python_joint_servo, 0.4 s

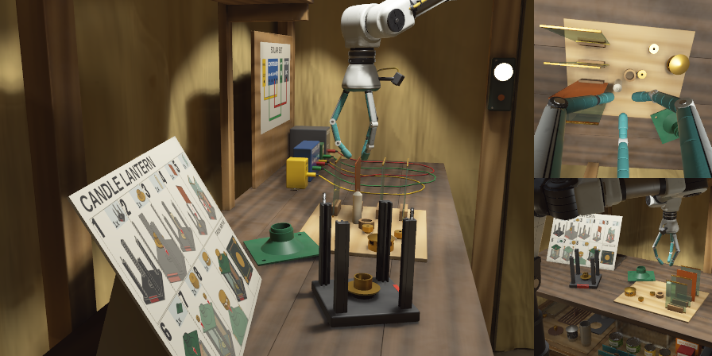R joints 101 54 -122 101 93 -67 -16, 570 -336 179, 0 1 -100, 48 88 1, 33, tips 0 -23 200, 20 11 199, -20 12 199. Torso joints 489. Camera 513 933 402, 21 -95 -22, -98 -21 0
arm.servo_j([1.771, 0.938, -2.123, 1.770, 1.618, -1.165, -0.287])
arm.gripper.move(0.033)
arm.move_thumb(0.000, -0.023, 0.200)
arm.move_index(0.020, 0.011, 0.199)
arm.move_middle(-0.020, 0.012, 0.199)
torso.move(0.489)

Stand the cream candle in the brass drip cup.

arm.servo_j([1.669, 0.914, -2.154, 1.702, 1.559, -1.062, -0.273])
arm.move_index(0.020, 0.012, 0.199)
torso.move(0.491)
